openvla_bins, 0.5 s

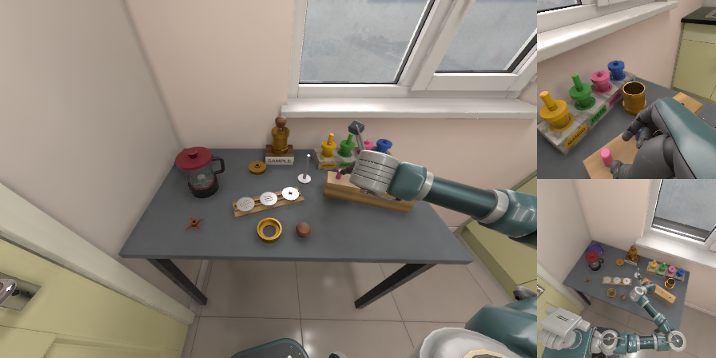R 259 -28 569, -21 13 97, 94 -24 24, 16, tips 15 25 125, 15 68 125, 6 44 74, -9 40 66, -21 39 59. Base. Head -13 44. Camera 518, 0 -72 -70

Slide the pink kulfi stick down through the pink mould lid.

124 131 147 128 128 128 42 128 128 128 128 128 128 128 128 128 128 128 128 128 128 128 128 128 128 128 128
